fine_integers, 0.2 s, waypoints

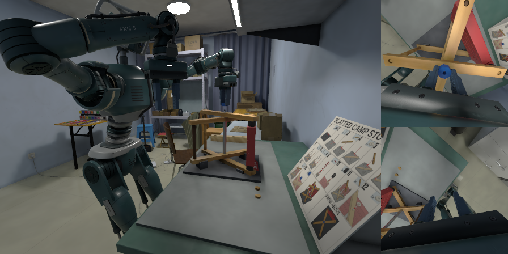R 377 -283 334, -1 -1 -100, -65 -76 2, 43. L 487 113 314, -1 0 -100, 69 -73 0, 29. Base. Camera 607 -764 375, -31 93 -19, 95 31 -3
37694,-28307,33448,29336,-10808,-42,4262,48667,11280,31423,29159,11635,-113,2858,0,0,0

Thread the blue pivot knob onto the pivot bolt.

37636,-28358,33435,29395,-10826,-42,4262,48799,10406,31169,29008,12048,-58,69,2,-1,-1
